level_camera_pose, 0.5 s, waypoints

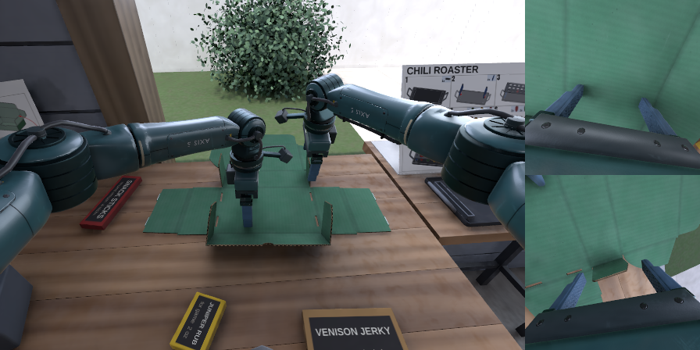R 127 383 557, 0 97 24, 0 -24 97, 100. L -33 434 442, 0 100 0, 0 0 -100, 99. Base. Camera 449, 0 61 79, 100 0 0
R532596389500597524500476597100 L492609360500600500500500400099 B500500500

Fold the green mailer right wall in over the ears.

R531603387500597524500476597100 L492612360500600500499500400100 B499500500
